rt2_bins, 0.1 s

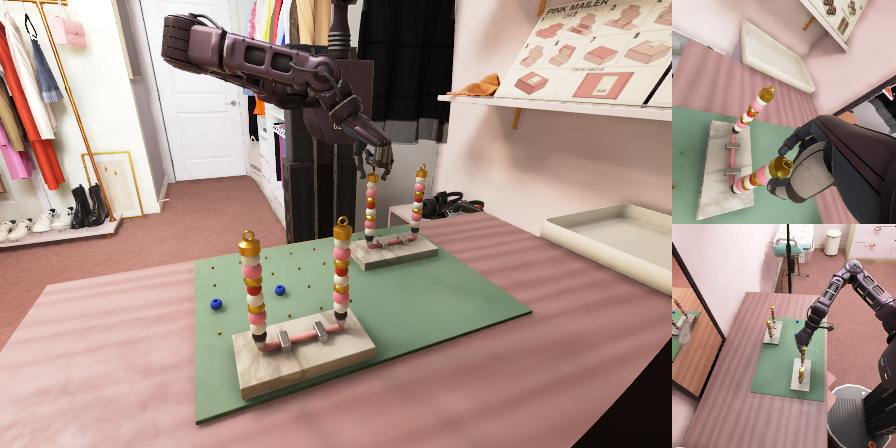R 450 -109 199, 0 0 -100, 66 75 0, 16, tips 10 22 105, 16 63 105, 6 38 63, -8 34 55, -18 33 49. Base. Camera 992 -435 370, -83 38 -41, 41 91 1

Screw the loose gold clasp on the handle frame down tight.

0 128 128 128 128 128 128 234 126 129 128 130 126 128 128 128 128 128 128 128 128 128 128 128 128 128
